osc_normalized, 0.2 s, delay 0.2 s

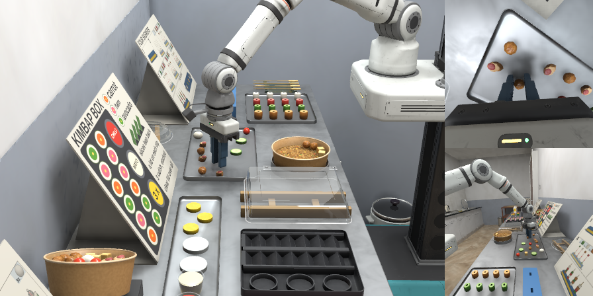R 594 423 25, 1 0 -100, 59 -81 0, 20. Base. Camera 558 1808 664, 2 -92 -40, -100 -2 0

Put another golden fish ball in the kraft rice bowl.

[-0.097, -0.022, 0.186, -0.002, -0.001, 0.055, 0.68, 0.000, 0.000, 0.000]
